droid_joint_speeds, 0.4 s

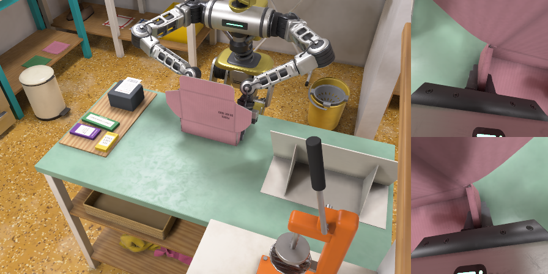R joints 89 28 -107 105 57 -70 87, 488 -80 19, 44 0 -90, -1 -100 0, 9. L joints 102 38 -124 111 61 -56 85, 485 161 18, 43 0 -90, 0 -100 0, 9. Torso joints 389. Base. Camera 1539 475 1062, -66 -29 -69, -38 92 -2

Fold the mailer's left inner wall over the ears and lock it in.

[-0.05, -0.50, 0.09, -0.45, 0.09, -0.11, 0.08, 1.00, 0.00, 0.37, 0.01, -0.17, 0.15, 0.18, -0.64, 1.00, -0.003, 0.000, 0.000, 0.000]
